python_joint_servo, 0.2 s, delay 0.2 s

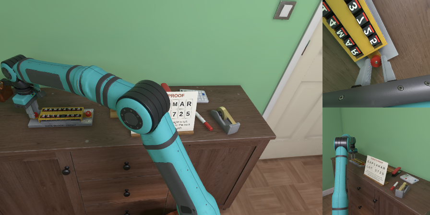R joints -59 28 75 0 77 -20, 506 741 37, 0 -1 -100, -98 19 0, 23. Camera -249 284 745, 76 -9 -64, -4 -99 9
arm.servo_j([-1.031, 0.485, 1.312, -0.005, 1.343, -0.346])
arm.gripper.move(0.023)

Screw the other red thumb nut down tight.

arm.servo_j([-1.031, 0.483, 1.315, -0.002, 1.337, -0.334])
arm.gripper.move(0.028)
